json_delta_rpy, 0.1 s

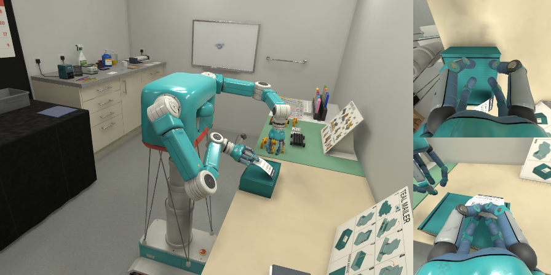R 403 -55 924, 93 16 -33, -12 -71 -70, 0, tips 0 -7 122, 7 0 123, 0 7 123, -7 0 123. L 475 96 916, -1 1 -100, 78 63 0, 36, tips 0 25 123, 25 0 123, 0 -25 123, -25 0 123. Base. Camera 467 -1150 1511, -25 88 -41, 95 30 5

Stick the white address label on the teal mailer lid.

{"right": {"position": {"x": -2.0, "y": 10.8, "z": 0.2}, "rotation": {"roll": 0.0, "pitch": 0.4, "yaw": -0.2}}}
